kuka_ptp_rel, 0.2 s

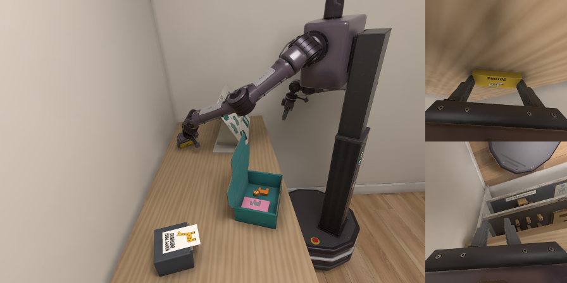R joints -33 16 -27 129 15 -77 -10, 295 -107 868, 23 11 -97, -44 90 0, 30. L joints 41 45 -50 45 -35 2 50, 660 427 837, 61 -20 -76, 30 95 0, 83. Torso joints 826. Base. Camera -285 1129 1494, 62 -61 -50, -74 -66 -11

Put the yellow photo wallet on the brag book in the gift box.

L: PTP_REL {A1 0.06, A2 0.09, A3 0.04, A4 0.02, A5 -0.16, A6 0.04, A7 0.03}
L: GRIP(75.9)
